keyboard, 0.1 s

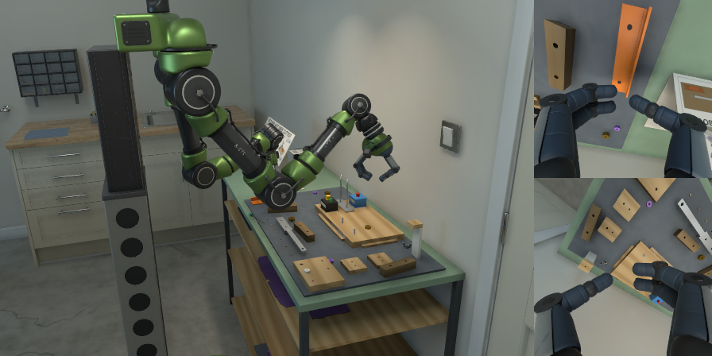R 318 497 1340, 1 100 8, -87 -4 49, 24, tips 0 -21 130, 12 20 130, -12 20 131. L 7 688 1860, 13 99 -2, -35 7 93, 15, tips 0 16 129, 12 -16 130, -12 -16 130. Base. Camera 778, -1 34 94, 100 3 0

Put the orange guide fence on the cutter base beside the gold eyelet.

R> x1 L> a3 f11 j1
